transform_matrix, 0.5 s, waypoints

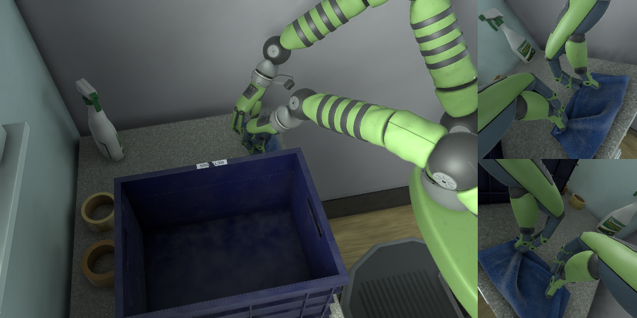R 589 -454 943, -3 2 -100, 91 41 -2, 27, tips 15 20 147, 23 62 144, 6 62 144. L 581 -357 947, 0 0 -100, -90 44 0, 0, tips 15 -35 146, 23 -43 143, 6 -47 145. Camera 765 387 1885, -10 -61 -79, -98 19 -3
right matrix: -0.408 0.912 -0.031 0.589 0.912 0.409 0.019 -0.454 0.030 -0.020 -0.999 0.943; gripper: 0.027; thumb: 0.015 0.020 0.147; index: 0.023 0.062 0.144; middle: 0.006 0.062 0.144
left matrix: -0.437 -0.899 0.002 0.581 -0.899 0.437 0.001 -0.357 -0.002 -0.001 -1.000 0.947; gripper: 0.000; thumb: 0.015 -0.035 0.146; index: 0.023 -0.043 0.143; middle: 0.006 -0.047 0.145

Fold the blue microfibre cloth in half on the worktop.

right matrix: -0.420 0.907 -0.037 0.589 0.907 0.421 0.023 -0.452 0.037 -0.024 -0.999 0.933; gripper: 0.026; index: 0.024 0.062 0.143; middle: 0.006 0.061 0.144
left matrix: -0.437 -0.899 0.002 0.581 -0.899 0.437 0.002 -0.357 -0.002 -0.001 -1.000 0.947; thumb: 0.016 -0.048 0.145; index: 0.021 -0.037 0.141; middle: 0.005 -0.041 0.142
